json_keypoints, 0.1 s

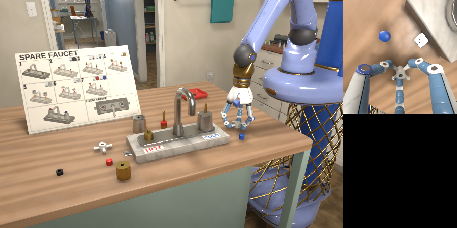R 498 176 859, 1 1 -100, 27 -96 0, 39, tips 0 -26 146, 25 14 146, -24 14 146. Base. Camera 1046 881 1290, -34 -84 -41, -93 38 -1
{"arm": {"points": [496.9, 174.7, 979.1, 489.9, 204.0, 859.2, 505.9, 147.2, 859.0], "thumb": [0.0, -26.0, 146.3], "index": [25.1, 14.1, 146.3], "middle": [-24.0, 13.8, 146.4]}, "base": [0.0, 0.0, 0.000]}

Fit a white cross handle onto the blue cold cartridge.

{"arm": {"points": [497.0, 174.9, 991.8, 492.0, 197.0, 871.9, 504.0, 154.4, 871.8], "thumb": [0.0, -18.2, 143.8], "index": [14.1, 8.8, 142.6], "middle": [-12.6, 7.1, 141.9]}, "base": [0.0, -0.1, 0.000]}
